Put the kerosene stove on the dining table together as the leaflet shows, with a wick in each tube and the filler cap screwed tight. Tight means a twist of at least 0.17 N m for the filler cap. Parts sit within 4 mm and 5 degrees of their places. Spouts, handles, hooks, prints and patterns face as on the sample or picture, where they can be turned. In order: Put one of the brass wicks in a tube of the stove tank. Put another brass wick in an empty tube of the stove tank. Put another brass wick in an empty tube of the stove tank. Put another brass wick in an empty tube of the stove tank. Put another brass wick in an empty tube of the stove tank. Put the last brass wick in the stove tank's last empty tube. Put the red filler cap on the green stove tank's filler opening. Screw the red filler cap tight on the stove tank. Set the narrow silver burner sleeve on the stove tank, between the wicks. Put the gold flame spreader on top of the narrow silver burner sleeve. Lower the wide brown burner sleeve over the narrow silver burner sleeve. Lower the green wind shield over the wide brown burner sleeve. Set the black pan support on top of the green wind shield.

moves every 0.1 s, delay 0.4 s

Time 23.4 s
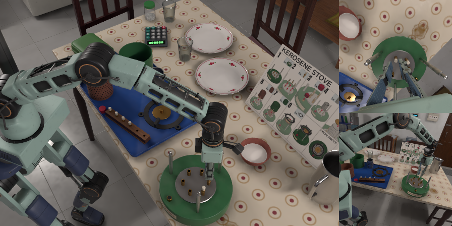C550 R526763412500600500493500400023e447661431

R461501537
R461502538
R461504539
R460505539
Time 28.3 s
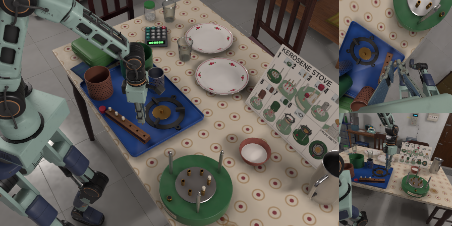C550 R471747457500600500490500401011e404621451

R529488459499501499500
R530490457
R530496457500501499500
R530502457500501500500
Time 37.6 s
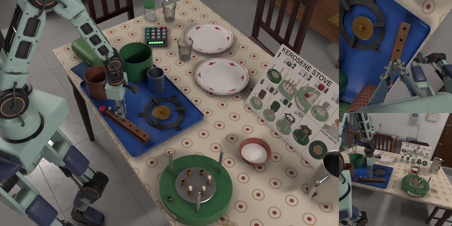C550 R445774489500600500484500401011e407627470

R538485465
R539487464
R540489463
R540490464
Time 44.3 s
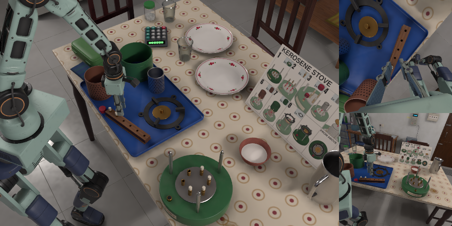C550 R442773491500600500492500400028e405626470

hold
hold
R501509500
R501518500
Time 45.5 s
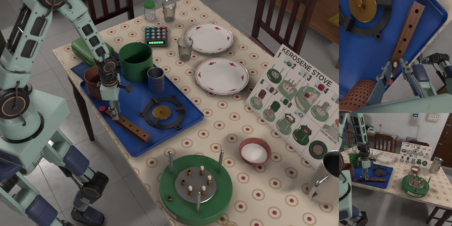C550 R436787497499600500493500400028e412634480

hold
hold
hold
R500498500
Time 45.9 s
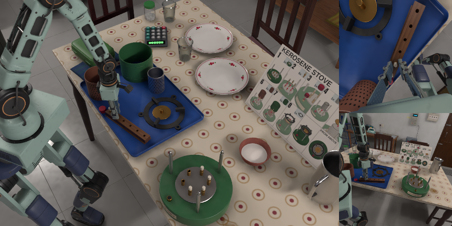C550 R436787497500600500493500400012e411634480

R500489500
R500477499
R503467496
R508463490
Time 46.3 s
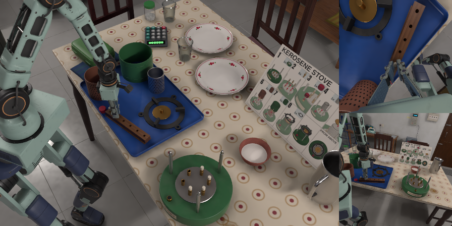C550 R436787497500600500493500400011e411634480

R515461481
R522461471500500501500
R527464465
R529467463
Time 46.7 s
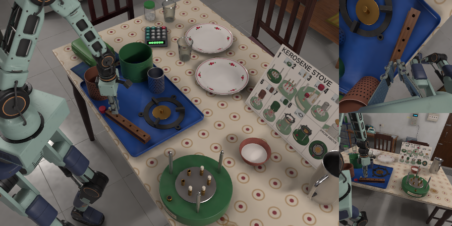C550 R436778496501600500493500400011e405628475

R530469463
R530471463
R531473460
R531475460e501499492
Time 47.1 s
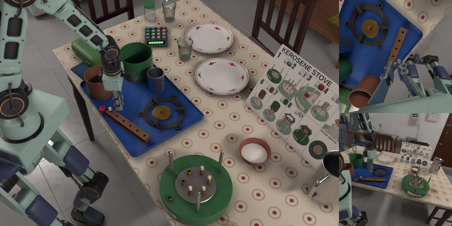C550 R447760483500600501493501400011e397620459

R531476460
R532477460
R533480458
R533482457
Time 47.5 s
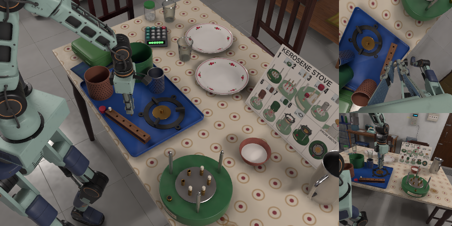C550 R458749469500600501493501400011e396619453

R533486458
R534489457499500499500
R534494456
R535499455
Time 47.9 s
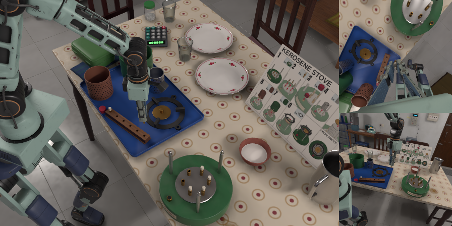C550 R472739451499600501493501400011e400619450

R534508457
R532518460
R527531466
R520542474
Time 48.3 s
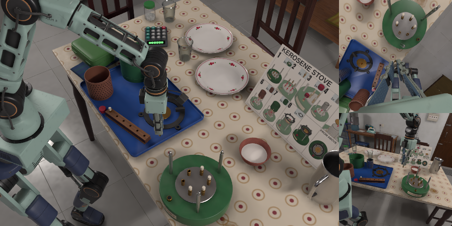C550 R487734433499600500493500400011e410624446

R513550484
R507551492499500499500
R503541498
R500528501
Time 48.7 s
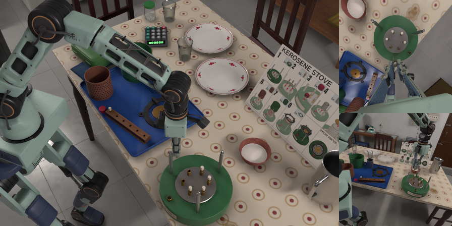C550 R502743414499600501493501400011e429637438

R499514501
hold
hold
hold
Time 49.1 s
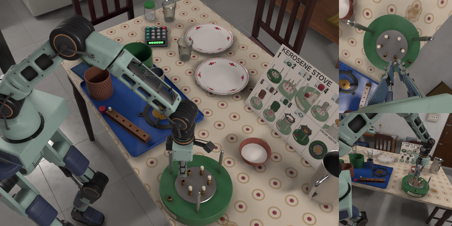C550 R505762411500600500493500400011e436644436

hold
R500504501e503503504
R501509501
R501512501
R500513500
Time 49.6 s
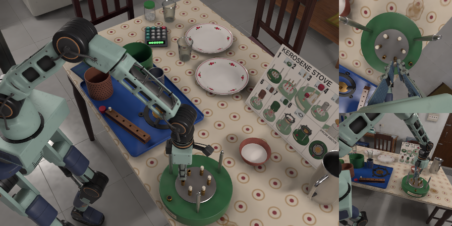C550 R504765411500600500493500400011e436645436

R500514500
R500515501
R500512501
hold
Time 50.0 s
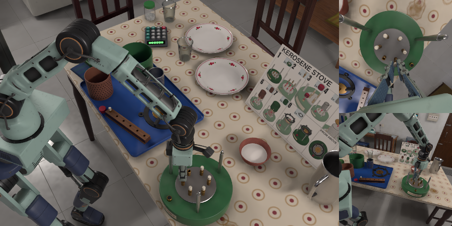C550 R505768411500600500493500400011e438647437

hold
R500500500
hold
hold
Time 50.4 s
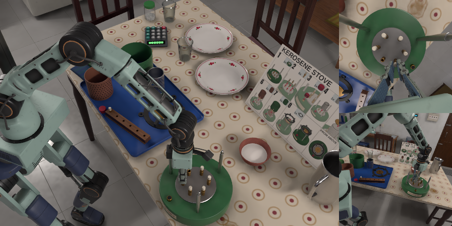C550 R505772411500600500493500400011e439649437

hold
R500500500500500500511
hold
hold
hold
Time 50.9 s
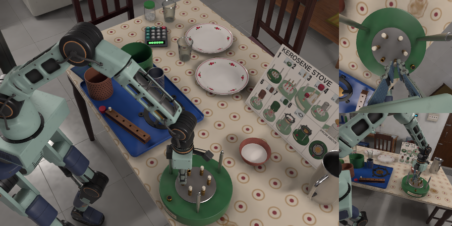C550 R505772411500600500493500400011e439648437

hold
R500491500
R500480501
R500464501
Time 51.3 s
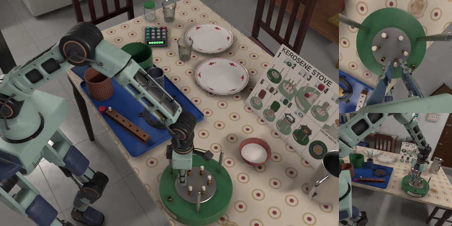C550 R505772411500600500493500400023e439648437

R499452501
R495447506
R489449514
R480461525
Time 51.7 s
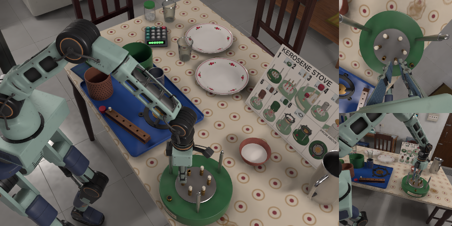C550 R504766411500600500493500400023e438646437

R471475534
R466488542
R464497544501500501506
R465504544
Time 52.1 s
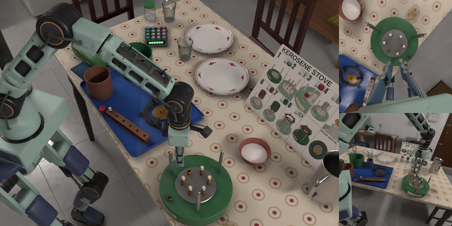C550 R500743417501600500493500400023e424633441

R465508544
R465511543
R465513544
R466515543
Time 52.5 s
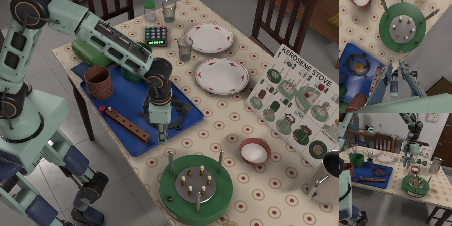C550 R485740435500600500493500400029e410624447

R466516542
R467517542
R466519542
R467520541
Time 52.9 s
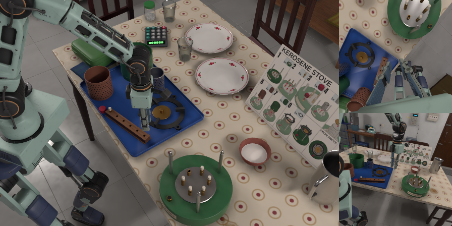C550 R469746454500600500493500400029e401620451

R467521541e496501518
R468522540
R467523540
R468524539
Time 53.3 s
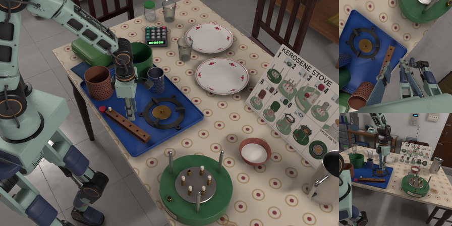C550 R456753470500600500493500400029e397619455

R469526539
R471528537
R472529534
R481526523
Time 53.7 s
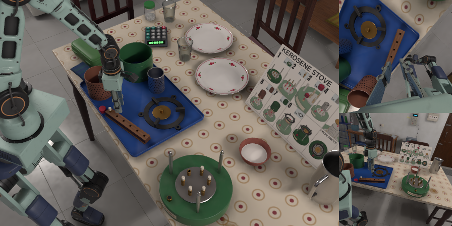C550 R442763487500600499493499400029e396620463

R491521512
R497513504
hold
hold
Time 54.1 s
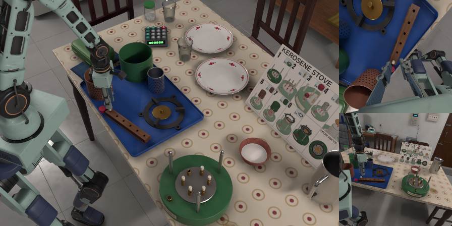C550 R430775502500600499493499400029e398625476

hold
R501509499
R501518499
R501519500
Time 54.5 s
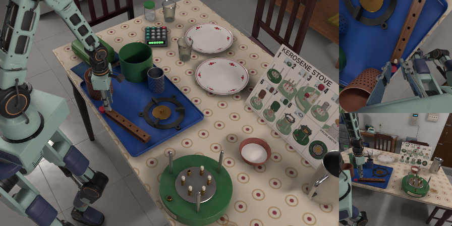C550 R428780504500600500493500400029e401629481

R500513500
R500507500
hold
hold
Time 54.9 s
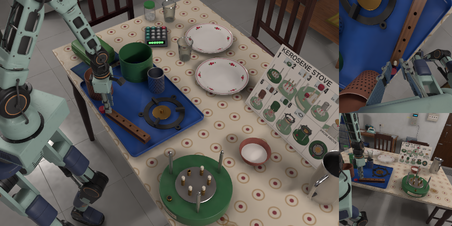C550 R429784503500600500493500400029e404631483

R500499500500500500478
hold
R500500500
hold
hold
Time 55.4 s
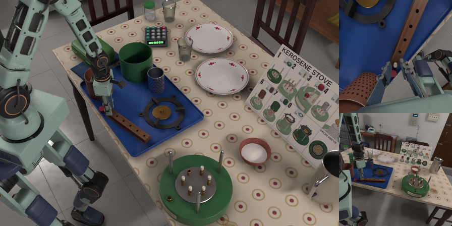C550 R428787503500600500493500400029e407634485

hold
R500498500
R500489500
R500478499
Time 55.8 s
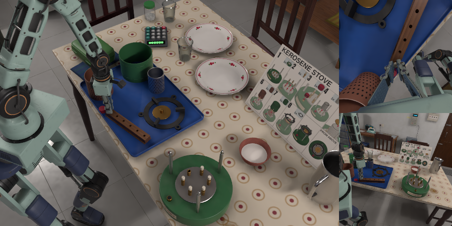C550 R428787503500600500493500400012e407634485

R503470496
R507466492
R517465483
R526466473
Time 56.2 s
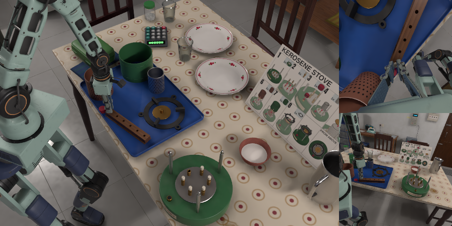C550 R429784503500600500493500400011e403630482

R531469468
R533472466
R534475465
R535476464
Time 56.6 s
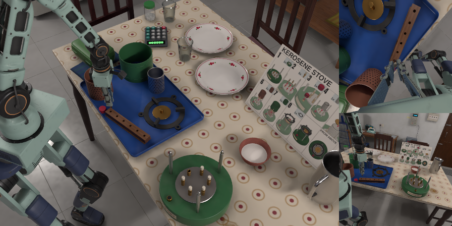C550 R434769498500600500493500400011e397622470

R535478464
R536479464
R536481463
R536483462
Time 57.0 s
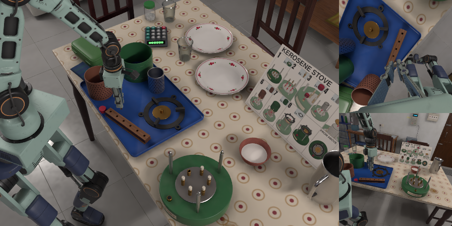C550 R446758485500600500493500400011e396620461

R537484462
R538486462
R537489462e519509496
R538490460e522511496
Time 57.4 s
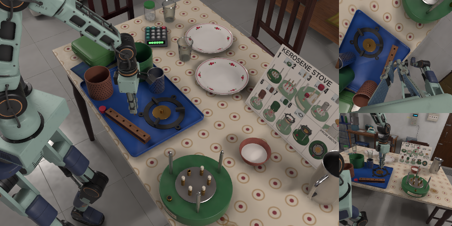C550 R464748467499600500493500400011e400620454

R538493461
R539497460
R538503461
R537509462
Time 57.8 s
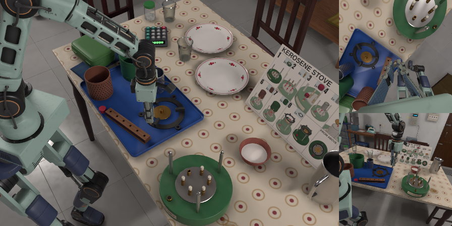C550 R478743453499600500493500400011e406622452

R535518464
R532528468
R523538477
R515543486
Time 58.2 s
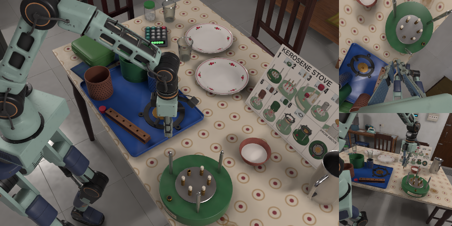C550 R497742434499600501493501400011e423632447

R507538493
R502526498
R500513501
hold
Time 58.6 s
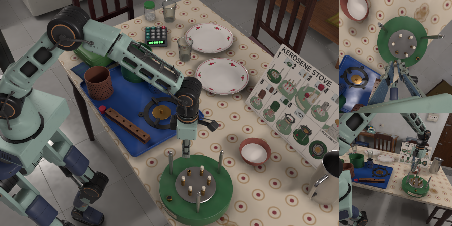C550 R509755422499600501493501400011e436645441

hold
hold
R499504500
R499509500
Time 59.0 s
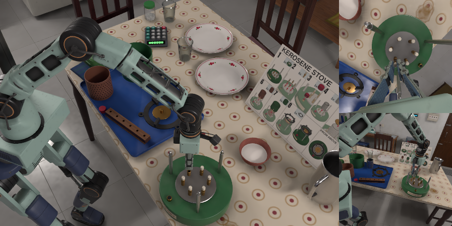C550 R510765421500600500493500400011e439648440

R500512500
R500513500
R500514500
R500515500
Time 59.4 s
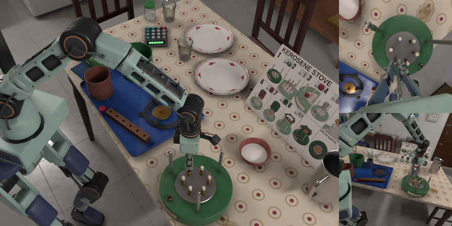C550 R510766421500600500493500400011e439648440

R500512500
hold
hold
hold
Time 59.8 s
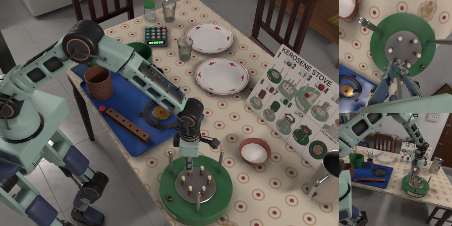C550 R510770421500600500493500400011e441650440

R500500500
hold
hold
hold
R500500500500500500511
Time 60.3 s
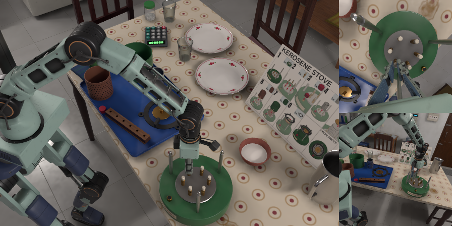C550 R510772421500600501493501400011e441651440

hold
hold
hold
R500496500
R500487500
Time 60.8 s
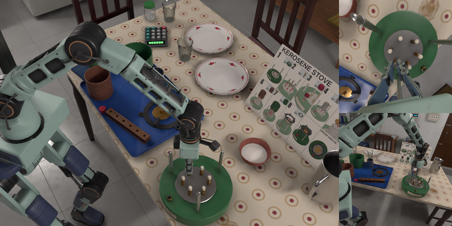C550 R510772421500600501493501400020e441651440

R500474500
R499459500
R497450503
R490450510500501500500
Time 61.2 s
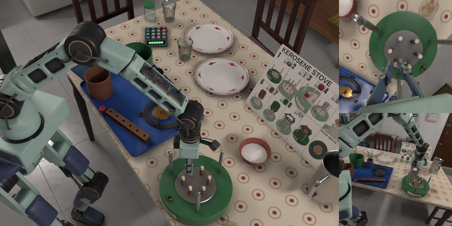C550 R510771421500600501493501400022e441650440

R481459519500503500500
R471473529500503500500
R465486535500503501500
R462496538500503501500
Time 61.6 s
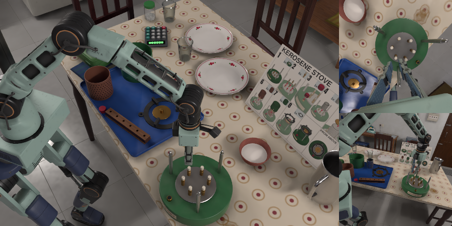C550 R509753422500600500493500400022e435643441

R461502539500502501524
R461507540500502501500
R462509539500502501500
R462511538500502501500
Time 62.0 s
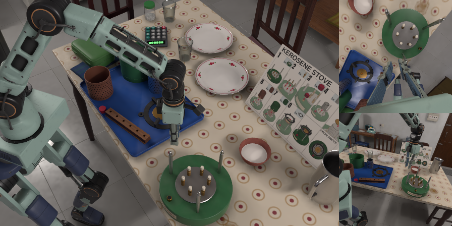C550 R494742436501600500488500401022e418629448

R462513537501502500500
R463515537
R463515538501501501500
R463517538500502501500
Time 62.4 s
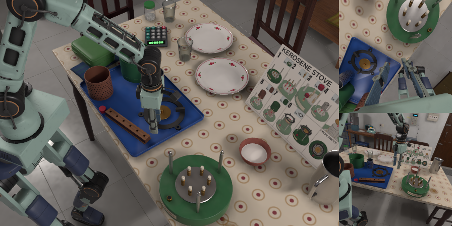C550 R477746453500600499485499401046e407623453

R463518537500502501500
R463519536501502501500e491500515
R464519536
R464521536500501500500
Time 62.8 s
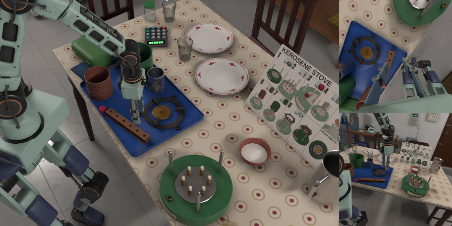C550 R461753469501600500483500402046e400620456

R463522536500502500500
R464523536501502501500
R465524536501502501500
R466526535501502500500
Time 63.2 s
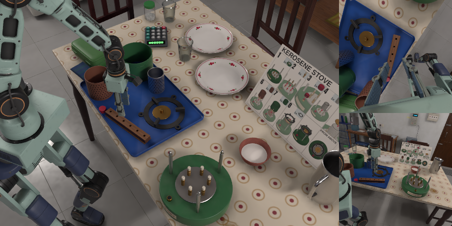C550 R445761485500600499480499402046e396621464

R468528533501502500500
R469531530501503501500
R475531525
R485526515501502500500
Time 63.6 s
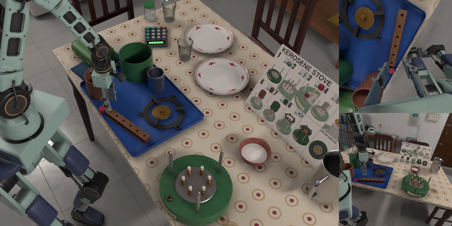C550 R429772500500600499477500403046e396624475

R494519506
R499509501
R501502500
hold
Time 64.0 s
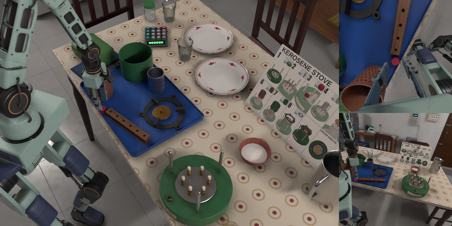C550 R419784509500600499474499403046e397630486

hold
R500506498
R501511497
R501512498
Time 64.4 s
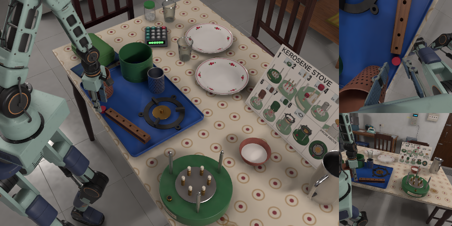C550 R418787510500600500473500404046e399634490

R501509500
R500507500500500500480
hold
hold
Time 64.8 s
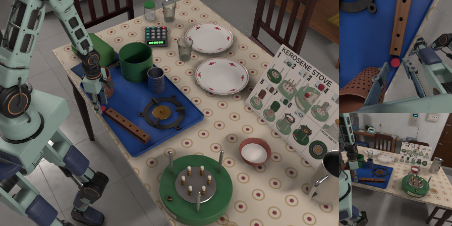C550 R419790509500600500473500404046e401635491

hold
hold
hold
R500505503
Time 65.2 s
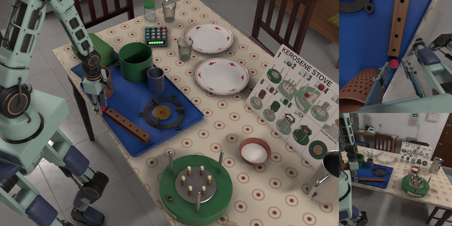C550 R418791508499600499473498404039e401636493

R500495503502500499494
R500484502
R500478499500496500500
R502478497500491500500
R506478493500487500500
